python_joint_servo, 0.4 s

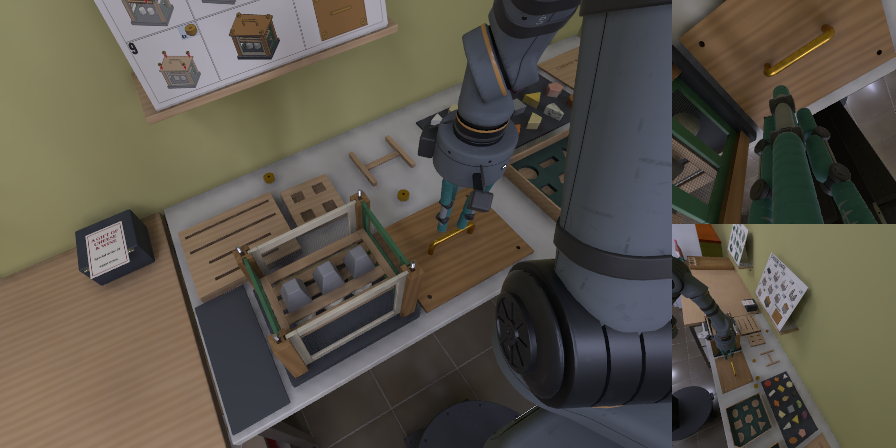R joints -32 57 23 132 -7 30 -43, 439 -30 141, -1 1 -100, 18 -98 -1, 24. Torso joints 855. Base. Camera 192 273 670, 53 -19 -82, -46 -89 -9
arm.servo_j([-0.560, 0.997, 0.406, 2.301, -0.123, 0.522, -0.758])
arm.gripper.move(0.024)
torso.move(0.855)
base.move(0.000, 0.000, 0.000)

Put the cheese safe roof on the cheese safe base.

arm.servo_j([-0.492, 1.001, 0.558, 2.257, -0.102, 0.384, -1.124])
